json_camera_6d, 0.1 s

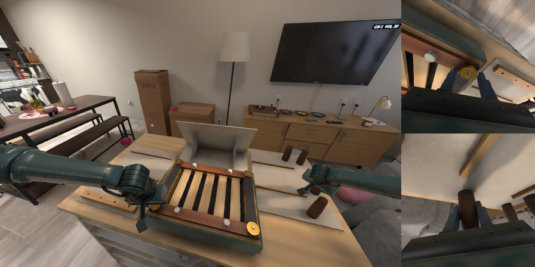R 548 249 624, 54 49 69, -52 -45 73, 35. L -163 253 482, -1 67 74, -100 1 -2, 46. Base. Camera 582, 0 -86 -52
{"right": {"position": [0.548, 0.249, 0.624], "rotation": [-0.660, 0.751, -0.014, -0.523, -0.445, 0.727], "gripper": 0.035}, "left": {"position": [-0.163, 0.253, 0.482], "rotation": [0.022, 0.743, -0.669, -1.000, 0.010, -0.021], "gripper": 0.046}, "base": [0.000, 0.000, 0.000]}

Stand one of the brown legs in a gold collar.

{"right": {"position": [0.547, 0.229, 0.612], "rotation": [-0.660, 0.751, -0.013, -0.522, -0.446, 0.727], "gripper": 0.025}, "left": {"position": [-0.166, 0.233, 0.472], "rotation": [0.030, 0.743, -0.669, -0.999, 0.015, -0.028], "gripper": 0.046}, "base": [0.000, 0.000, 0.000]}
